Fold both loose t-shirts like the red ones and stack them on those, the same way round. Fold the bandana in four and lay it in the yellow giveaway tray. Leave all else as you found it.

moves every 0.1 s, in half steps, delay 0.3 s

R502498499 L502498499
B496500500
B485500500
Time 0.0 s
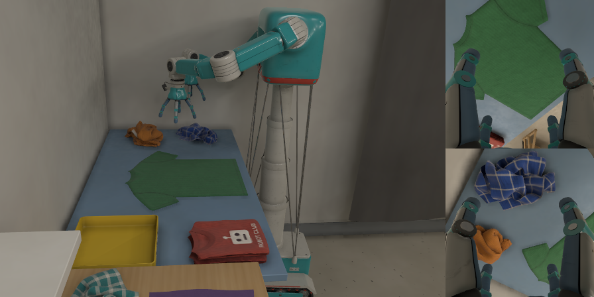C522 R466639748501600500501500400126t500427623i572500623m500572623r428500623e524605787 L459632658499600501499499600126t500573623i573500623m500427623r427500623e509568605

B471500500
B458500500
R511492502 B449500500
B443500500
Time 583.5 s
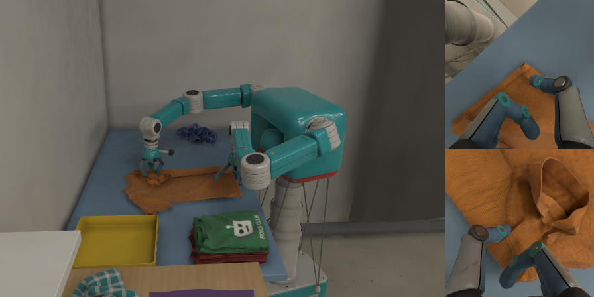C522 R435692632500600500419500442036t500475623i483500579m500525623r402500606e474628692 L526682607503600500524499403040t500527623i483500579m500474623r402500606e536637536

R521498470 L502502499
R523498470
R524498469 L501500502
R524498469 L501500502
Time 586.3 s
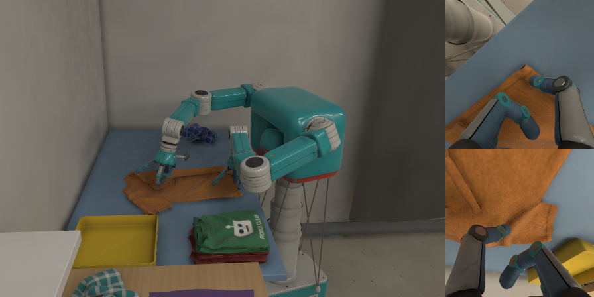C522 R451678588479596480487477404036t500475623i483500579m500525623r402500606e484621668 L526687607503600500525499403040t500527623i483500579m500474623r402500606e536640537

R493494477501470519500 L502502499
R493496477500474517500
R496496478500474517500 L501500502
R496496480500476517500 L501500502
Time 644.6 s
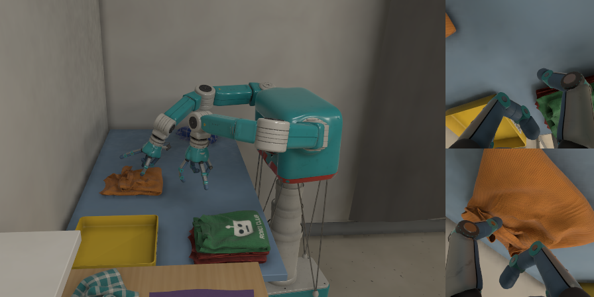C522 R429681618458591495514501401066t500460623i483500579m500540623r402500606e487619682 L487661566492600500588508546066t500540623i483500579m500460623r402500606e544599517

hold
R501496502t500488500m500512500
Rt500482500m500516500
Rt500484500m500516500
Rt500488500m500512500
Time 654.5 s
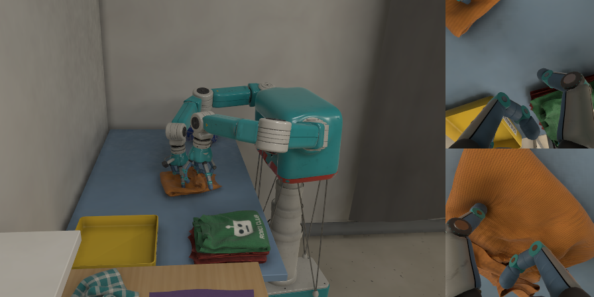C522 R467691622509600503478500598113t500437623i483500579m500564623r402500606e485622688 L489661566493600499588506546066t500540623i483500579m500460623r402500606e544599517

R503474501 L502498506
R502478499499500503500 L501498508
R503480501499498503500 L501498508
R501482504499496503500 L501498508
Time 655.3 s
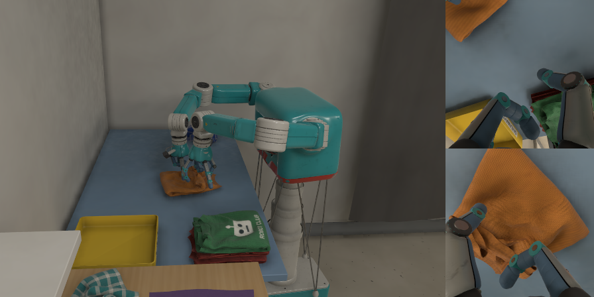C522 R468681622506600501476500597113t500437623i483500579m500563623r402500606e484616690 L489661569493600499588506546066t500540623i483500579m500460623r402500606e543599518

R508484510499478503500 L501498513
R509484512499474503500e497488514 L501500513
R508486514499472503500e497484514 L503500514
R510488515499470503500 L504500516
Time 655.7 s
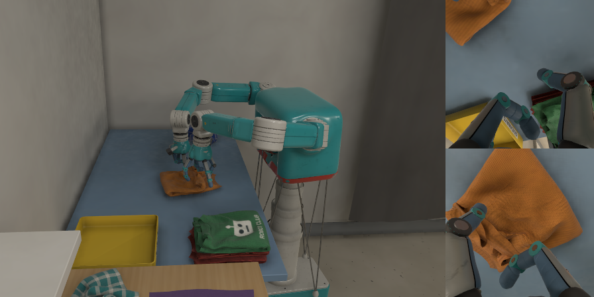C522 R468679624504600501465501594113t500437623i483500579m500563623r402500606e484615692 L488661571494600499589506546066t500540623i483500579m500460623r402500606e541599520

R510486515499466503500 L502498516501500497500
R510486515500464500500 L499500515
R509488518500464500500 L501500514
R511490517499464503500 L502502516
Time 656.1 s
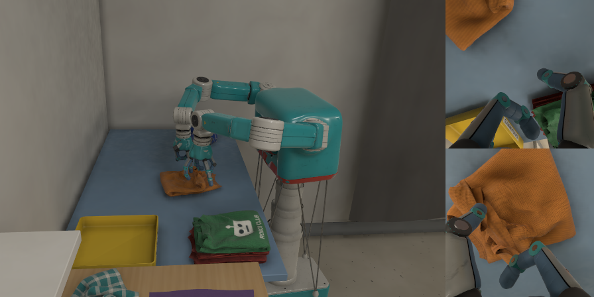C522 R470676627502600501446501584113t500437623i483500579m500563623r402500606e483612696 L489662574494600499588506546066t500540623i483500579m500460623r402500606e539600521

R511490517499464503500 L502502521499500498500
R510492515500466500500 L502502523
R508494516500466500500 L502504523501500497500
R508494514500468500500 L502504523
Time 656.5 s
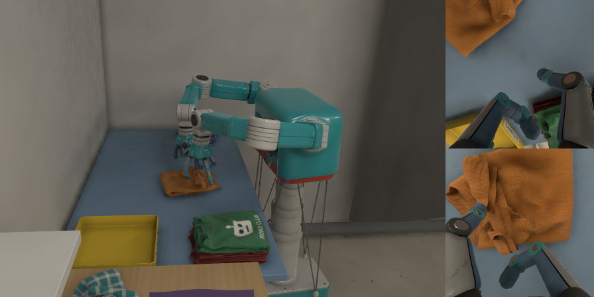C522 R472674630501600500425500566113t500437623i483500579m500563623r402500606e482611700 L489663578495600500589504546066t500540623i483500579m500460623r402500606e537600523

R507494512500470500500 L501504525501500497500
R507494512500472500500 L501504525
R507496512500472500500 L501506525499500498500
R507496512500472500500e500494511 L502506527499500498500e484496519
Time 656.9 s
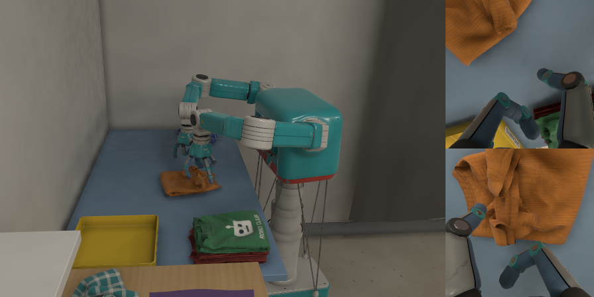C522 R473673633501600500411500545113t500437623i483500579m500563623r402500606e482611704 L489664583497600500589503546066t500540623i483500579m500460623r402500606e534601526

R507496512500472500500 L502504527501500497500
R506494510501472502500 L501504525
R506496510500474500500 L501506525
R506496510500474500500 L501504525500500500500
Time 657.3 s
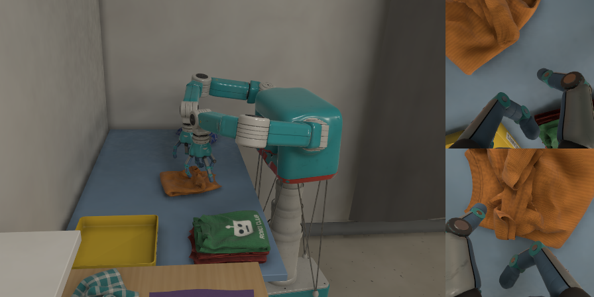C522 R474673636501600500403501525113t500437623i483500579m500563623r402500606e482611707 L489666588499600500589501546066t500540623i483500579m500460623r402500606e530601530

R506496510500474500500 L501502525
R506494510500476500500 L501502525
R506496510500476500500 L501502525
R505496509500476500500 L501502525
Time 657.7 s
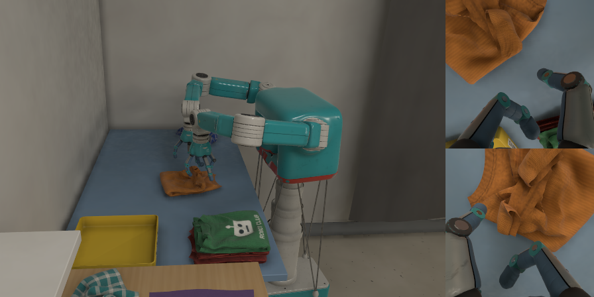C522 R476673638500600501400500505113t500437623i483500579m500563623r402500606e481610709 L489667594500600500589500546066t500540623i483500579m500460623r402500606e527602533

R505496507500478500500 L501502523
R505496507500478500500 L501502523
R505496509500480500500 L500502522
R505496509500480500500 L501502523
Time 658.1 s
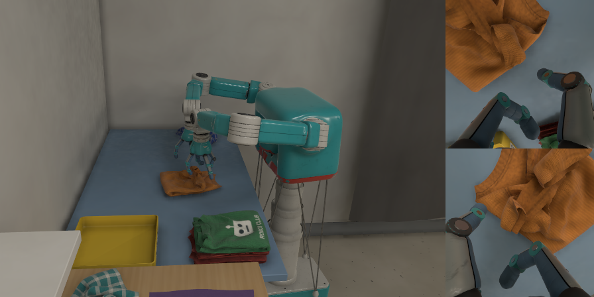C522 R476672640500600501401500485113t500437623i483500579m500563623r402500606e481611712 L489669600500600500589500546066t500540623i483500579m500460623r402500606e524603538

R503498507500482500500 L500502522
R503498507500482500500 L499502520
R505498507500484500500 L500502517
R504496505500484500500 L501500519
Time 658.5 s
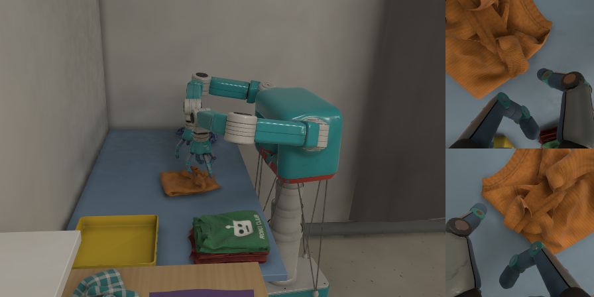C522 R477672642500600500404501472113t500437623i483500579m500563623r402500606e481611713 L488669604500600500589500546066t500540623i483500579m500460623r402500606e522603541

R504496505500486500500 L500500517
R502498506500488500500 L501500514
R502498506500488500500 L501500513
L501498508
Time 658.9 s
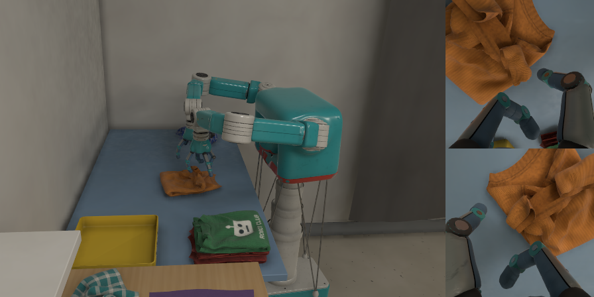C522 R478672643501600500409501459113t500437623i483500579m500563623r402500606e481611715 L488670608500600500589500546066t500540623i483500579m500460623r402500606e520604545

L501498504
hold
hold
Rt500522501m500486502
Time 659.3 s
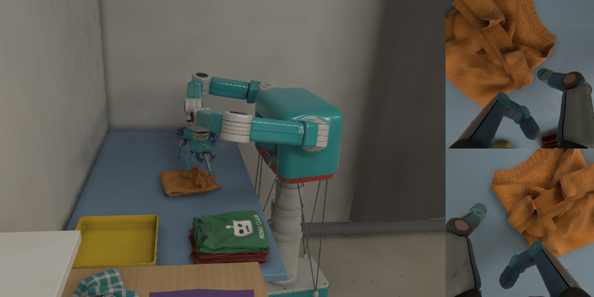C522 R478672644501600500411501454113t500437623i483500579m500563623r402500606e481611715 L488671610500600500589500546066t500540623i483500579m500460623r402500606e519604546

Rm500484502
Rt500519499m500484501
Rm500488500
Rt500503499m500491499
Rm500494499
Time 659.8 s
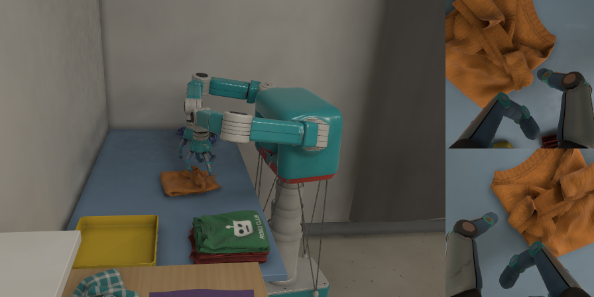C522 R478672644501600500411501454082t500456625i483500579m500552624r402500606e481611715 L488671610500600500589500546066t500540623i483500579m500460623r402500606e519605546

Rm500496499
hold
hold
Lt500511500
Lt500513500
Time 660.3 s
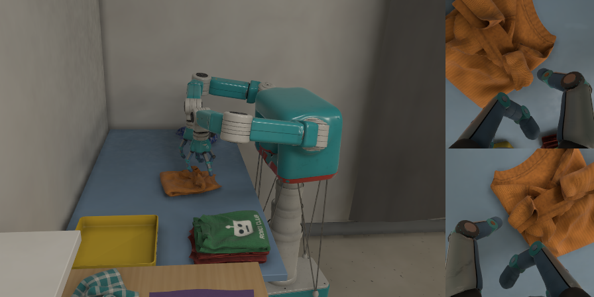C522 R478672644501600500411501454066t500460623i483500579m500540623r402500606e481611715 L488671610500600500589500546066t500540623i483500579m500460623r402500606e519605546

hold
hold
hold
hold
hold
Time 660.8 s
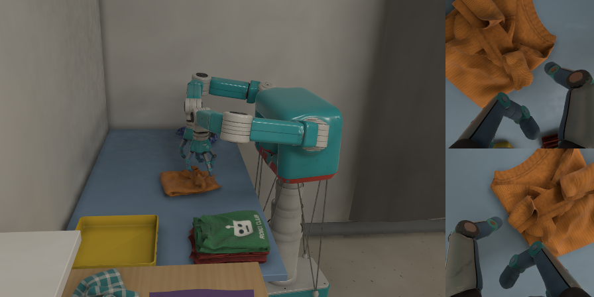C522 R478672644501600500411501454066t500460623i483500579m500540623r402500606e481611715 L488671610500600500589500546078t500552623i483500579m500460623r402500606e519605546

hold
hold
Rt500487500
hold
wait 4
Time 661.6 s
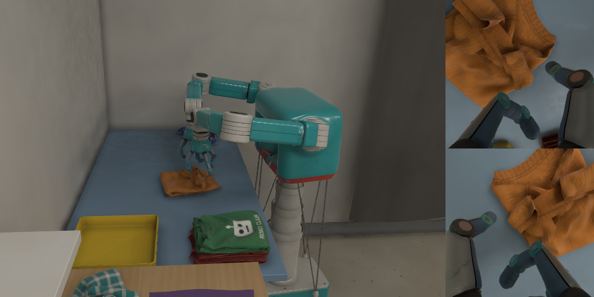C522 R478672644501600500411501454078t500449623i483500579m500540623r402500606e481611715 L488671610500600500589500546079t500552623i483500579m500460623r402500606e519605546

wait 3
R501502502503500497500 L498502501502500495500
R499508503505500492500 L494506500505500490500
R496512501506500487500e499504487 L494510500506500487500
R497512503507500484500e499506487 L494512500508500486500
R499512503508500486500e499516486 L494512500508500486500
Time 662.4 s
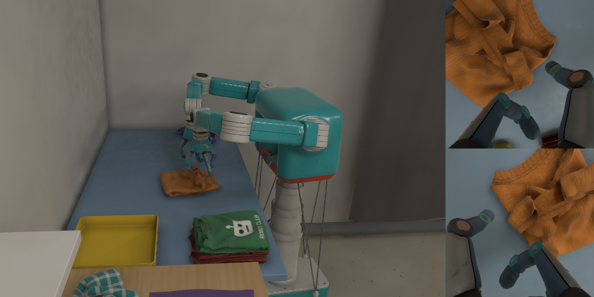C522 R478672644502600501411502454079t500448623i483500579m500540623r402500606e481612715 L488671610501600501589498546079t500552623i483500579m500460623r402500606e519605546

R499516503506500487500e498520490 L492514501508500486500
R497518503506500487500 L492516501506500489500e493518509
R500520504505500490500 L496516501505500490500e495514508
R500520504504500494500 L498516501e496516506
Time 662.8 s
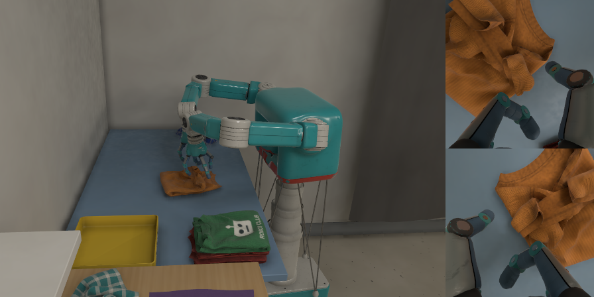C522 R477676644513599507412515455079t500448623i483500579m500540623r402500606e481615712 L486674610513599507588485546079t500552623i483500579m500460623r402500606e517611547

R501522502 L500522500501500497500e497518503
R503528501 L503526501e497518503
R503530501 L503528501e497518503
R503524503 L503522503e500512500
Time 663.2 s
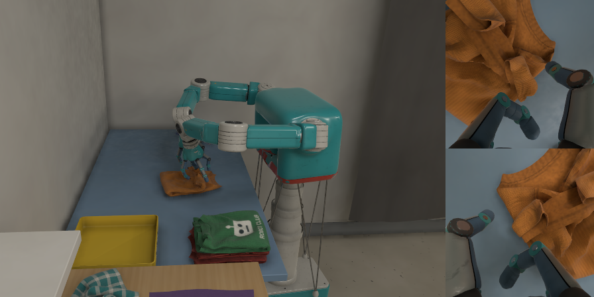C522 R476681645520597510413522455079t500448623i483500579m500540623r402500606e481618710 L485679611519598510586478545079t500552623i483500579m500460623r402500606e516615548

R505516502 L505514502
R517506504 L517506504
R529500508 L529500508
R534492510 L534494510
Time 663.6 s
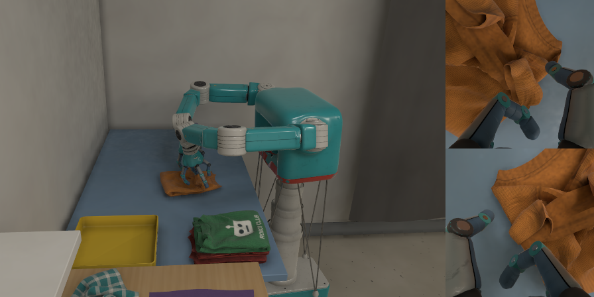C522 R477687646520598510413522455079t500448623i483500579m500540623r402500606e481621710 L485684611520598510586478545079t500552623i483500579m500460623r402500606e516617549

R536490510 L537490511
R536484510 L539484511
R536478510 L537480511
R537482511 L537484511
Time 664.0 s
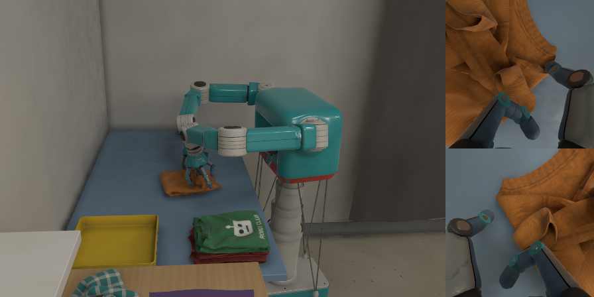C522 R482688647520598510413522455079t500448623i483500579m500540623r402500606e481621712 L490685612519598510586478545079t500552623i483500579m500460623r402500606e517617548

R539490511 L539490513
R540496510 L541496512
R541498512 L539500513e501492497
R541504512 L539506513
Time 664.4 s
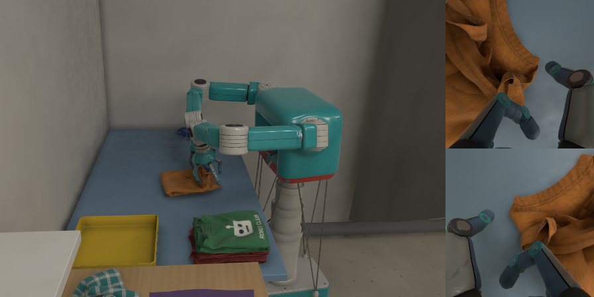C522 R489685649519598510413522455079t500448623i483500579m500540623r402500606e481619715 L497682615519598510587478545079t500552623i483500579m500460623r402500606e517615546

R541508512 L539510513
R539510511e501502504 L535510512
R537512511e501504504 L534512510
R534508510e501504502 L534508510
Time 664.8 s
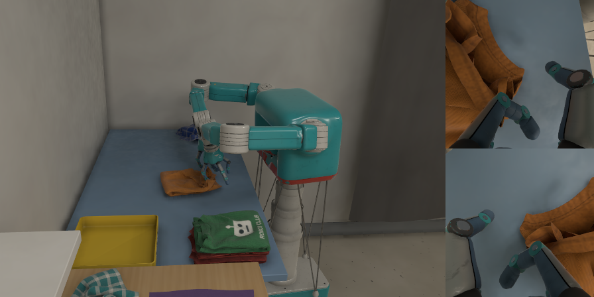C522 R499685652519598510413522455079t500448623i483500579m500540623r402500606e481620717 L507683618519598510587478545079t500552623i483500579m500460623r402500606e518614546

R532506511e500506504 L534506510
R524500508e500500500 L524500508
R517496504 L517496506
R511488502 L510490503
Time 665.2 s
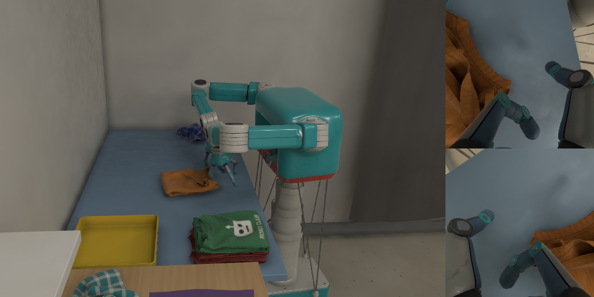C522 R506688654520598510413522455079t500448623i483500579m500540623r402500606e481620718 L514686620520598510586478545079t500552623i483500579m500460623r402500606e517614547

R509482501 L507484502
R504474500 L504476500
R504470500 L504470500
R504468500 L504468500
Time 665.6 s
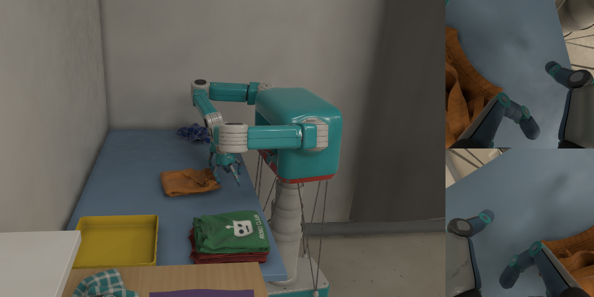C522 R509687655520598510413522455079t500448623i483500579m500540623r402500606e481620718 L517685621519598510587478545079t500552623i483500579m500460623r402500606e517614547

R503466501 L503468501
R502466499 L502468499
R503470501 L503472501
R503480501 L503482501
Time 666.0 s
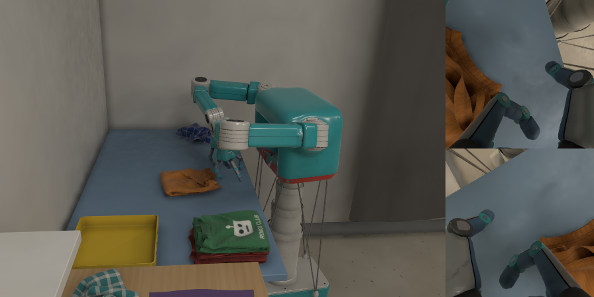C522 R510682655520598510413522455079t500448623i483500579m500540623r402500606e481617718 L518680621519598510586478545079t500552623i483500579m500460623r402500606e518611546

hold
hold
hold
hold
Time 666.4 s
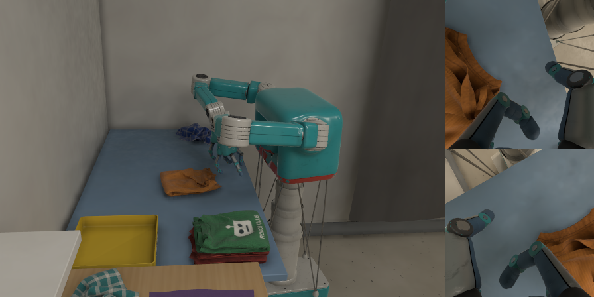C522 R510676655520598510413522455079t500448623i483500579m500540623r402500606e481613718 L518675621519598510587478545079t500552623i483500579m500460623r402500606e518608546

hold
R502500499
hold
R503498501
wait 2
R498496501 L488492496
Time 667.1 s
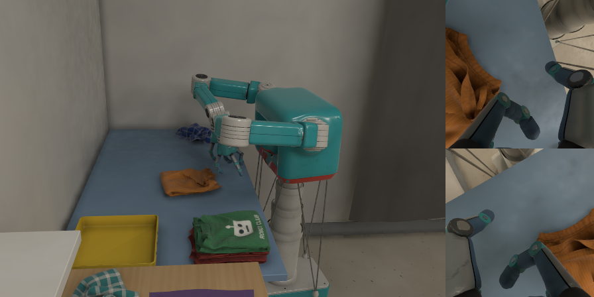C522 R510676655520598510413522455079t500448623i483500579m500540623r402500606e481613718 L518675621519598510587478545079t500552623i483500579m500460623r402500606e518608546

R494494500498498501500 L474488493
R491494499499498503500 L466486490
R492494501499498503500 L464486490
R492494501497498503500 L463490489
R491492499498498505500 L461494489
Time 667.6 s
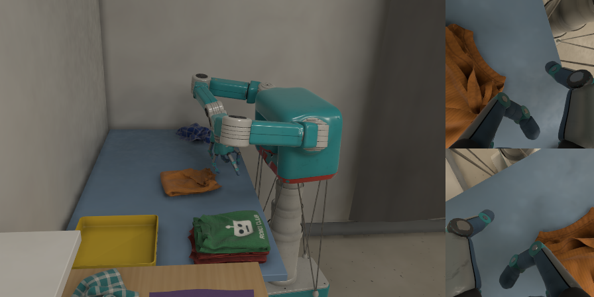C522 R509676655519598510414521454079t500448623i483500579m500540623r402500606e481613719 L513673620520598510587478545079t500552623i483500579m500460623r402500606e519607545

R491492499498498505500 L459498488
R489492500 L457504489
R489492500497500503500 L457514489
R489492500498498505500 L460520490
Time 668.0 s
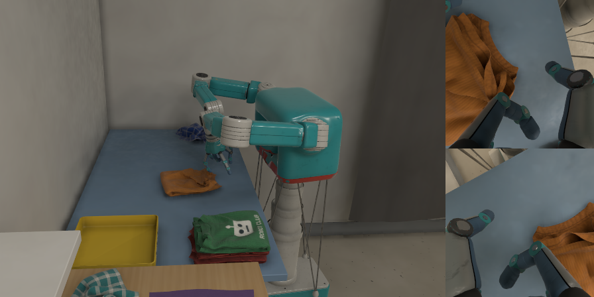C522 R507675655516598508414518453079t500448623i483500579m500540623r402500606e481612720 L504672617520598510586478545079t500552623i483500579m500460623r402500606e519608545

R489494500498498505500 L474524493
R490494502498500505500 L489526498
R492496501498500505500 L501530502
R494496500498498505500 L505530502
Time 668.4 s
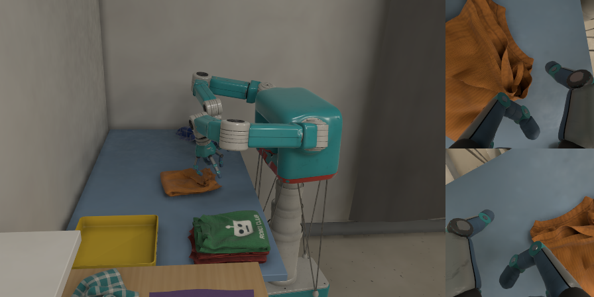C522 R504674654513599507414515452079t500448623i483500579m500540623r402500606e482611721 L496677615520598510586478545079t500552623i483500579m500460623r402500606e517612547

R494496502498500505500 L512522504
R494496502498500505500 L518510508
R496498501498500505500 L528502513
R496498501496500506500 L536500514e500494500
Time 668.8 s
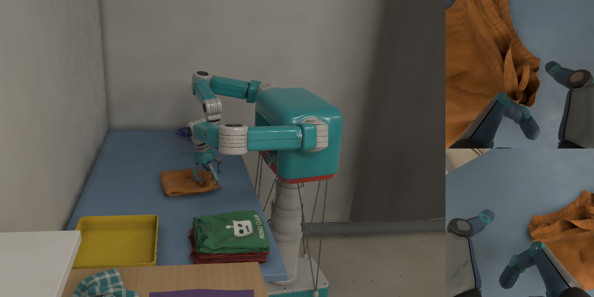C522 R502673655509599505413511451079t500448623i483500579m500540623r402500606e482611722 L496683615520598510586478545079t500552623i483500579m500460623r402500606e517616547

R497498503496500506500 L540502514e500494500
R497496503498500505500 L540506514e500498500
R498496501498500505500 L540508514
R499498503498500505500 L542508514
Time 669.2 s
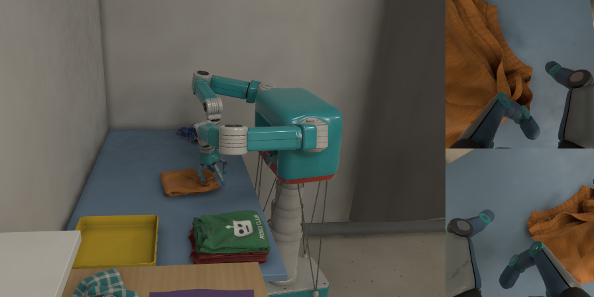C522 R501674655505600503413506451079t500448623i483500579m500540623r402500606e482611724 L503684618519598510587478545079t500552623i483500579m500460623r402500606e517615547

R497498503 L538506515
R496498501499500503500 L531500514
R496498500499500503500 L517486506
R496498500499500503500 L505470502
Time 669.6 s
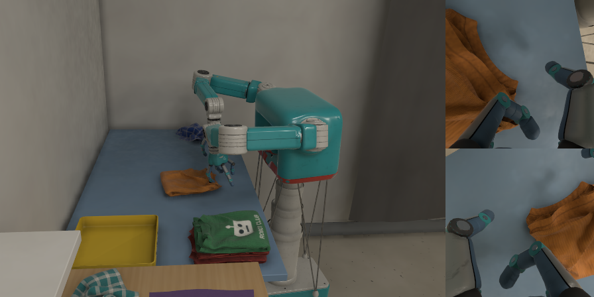C522 R500673655502600501413502451079t500448623i483500579m500540623r402500606e482610724 L511686621519598510586478545079t500552623i483500579m500460623r402500606e517616548

R494498500 L498458501
R493500498 L497454499
R492502495 L495466498
R492504490 L494482496
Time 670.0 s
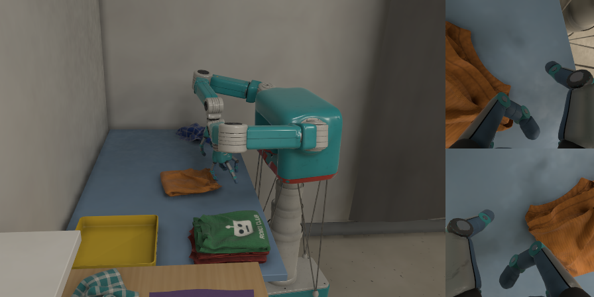C522 R498673655500600501413501451079t500448623i483500579m500540623r402500606e482610725 L513681622519598510586478545079t500552623i483500579m500460623r402500606e517613548

R491508488 L489492494499500503500
R490510487 L485496489497500508500
R492510486 L482500486495500510500
R492508486 L479502485495500510500
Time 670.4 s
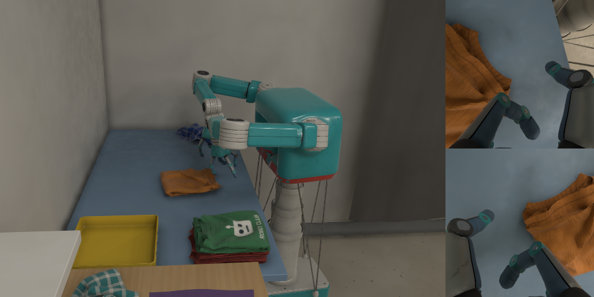C522 R496675654500600501413501451079t500448623i483500579m500540623r402500606e482611723 L512677621519598510587479545079t500552623i483500579m500460623r402500606e517610547

R492508486 L476502483494500511500
R490508487 L476502482494500511500
R490508487 L476502482494500511500
R493508488 L478502483494500513500
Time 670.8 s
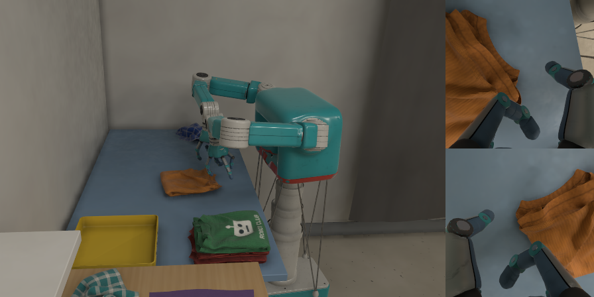C522 R494677651501600501413501451079t500448623i483500579m500540623r402500606e482612721 L507678618512599507588486546079t500552623i483500579m500460623r402500606e518609547

R496506489 L481504484494500513500e503486501
R495504491e500498489 L484504487495500510500e502492499
R496502495 L491500493e501498497
L497498497
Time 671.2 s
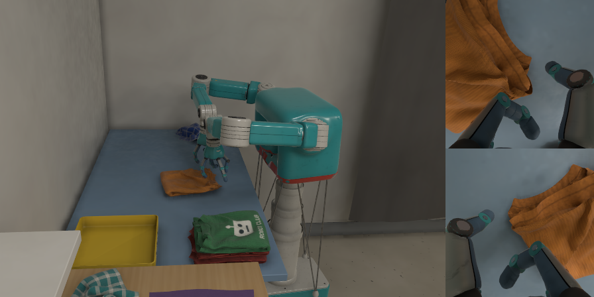C522 R492680648501600501413501451079t500448623i483500579m500540623r402500606e481614719 L502679614503600502589496546079t500552623i483500579m500460623r402500606e518608546

hold
R503496501
Lt500487500m500505500
Lt500482500
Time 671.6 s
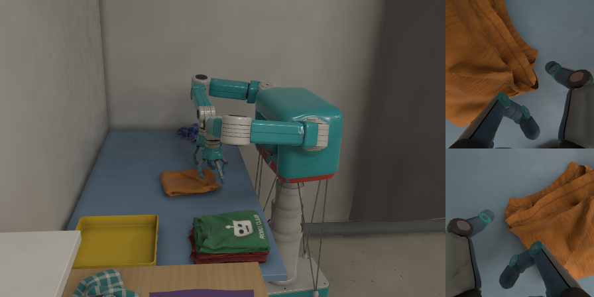C522 R491681647500600501413501451079t500448623i483500579m500540623r402500606e481614717 L499679613500600501589500546079t500552623i483500579m500460623r402500606e519607546

Lt500485500
hold
hold
hold
hold
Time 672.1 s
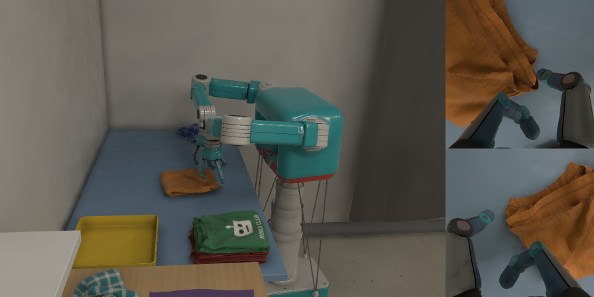C522 R491680647500600501413501451079t500448623i483500579m500540623r402500606e481614717 L500679613500600501589500546059t500537623i483500579m500464623r402500606e519607546

hold
hold
hold
Rt500518500m500495500
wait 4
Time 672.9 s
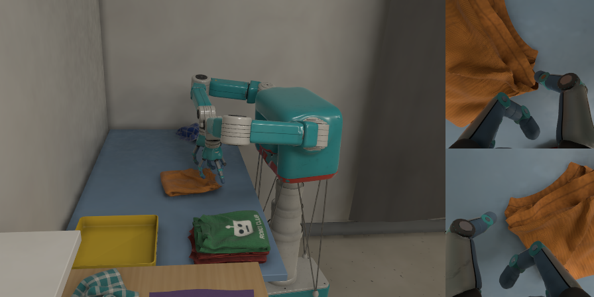C522 R491680647500600501413501451068t500457624i483500579m500538623r402500606e481614717 L500679613500600501589500546056t500535623i483500579m500465623r402500606e519607546

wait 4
R502504499499502503500 L500504500498500501500
R503510497 L498510501497500503500
R505516496497502503500 L496516501
R506520498498504505500 L496518501499500503500
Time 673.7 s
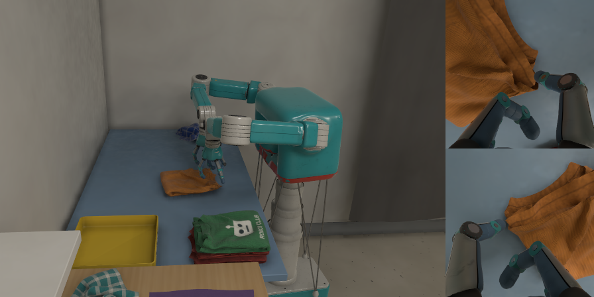C522 R491681647500600500413500451056t500465623i483500579m500535623r402500606e481614717 L499680613500600500589500546056t500535623i483500579m500465623r402500606e519607546

R506524498498504505500 L498522501497500503500
R504526499498502505500 L498524501
R502526499 L500526500499500503500
R502526499 L500526500
